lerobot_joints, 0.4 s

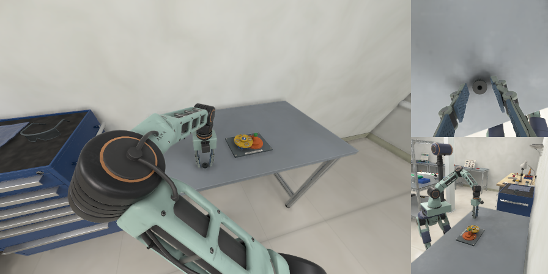R joints 92 -53 103 108 -124 -69 -30, 408 265 31, 1 -1 -100, 37 -93 1, 46. Torso joints 280. Base. Head 15 42. Camera 1 156 574, 72 19 -66, 25 -97 0
{"j1.pos": 91.6, "j2.pos": -52.9, "j3.pos": 102.7, "j4.pos": 108.0, "j5.pos": -124.2, "j6.pos": -68.9, "j7.pos": -30.2, "grip.pos": 33, "t1.pos": 280.4, "forward.pos": 0.0, "left.pos": 0.0, "turn_left.pos": 0.0, "pan.pos": 14.5, "tilt.pos": 41.7}

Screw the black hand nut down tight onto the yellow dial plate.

{"j1.pos": 91.5, "j2.pos": -52.9, "j3.pos": 102.8, "j4.pos": 108.1, "j5.pos": -124.1, "j6.pos": -68.7, "j7.pos": -30.3, "grip.pos": 18, "t1.pos": 280.4, "forward.pos": 0.0, "left.pos": 0.1, "turn_left.pos": 0.0, "pan.pos": 14.5, "tilt.pos": 41.7}
